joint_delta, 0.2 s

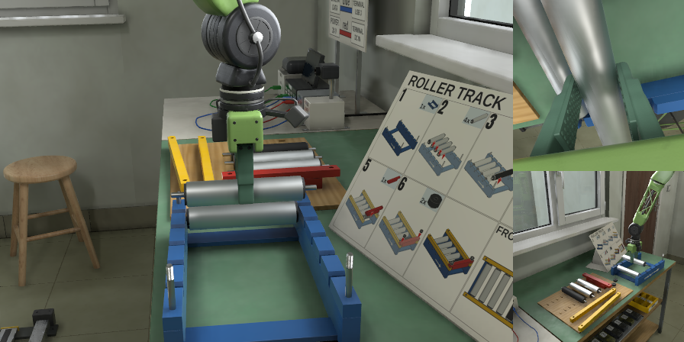R joints 6 44 116 0 20 21, 771 -75 106, 0 0 -100, -44 -90 0, 37. Torso joints 699. Base. Camera 351 -796 434, 49 81 -32, 85 -53 -2

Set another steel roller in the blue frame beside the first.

R501514504494482505464 B500500500
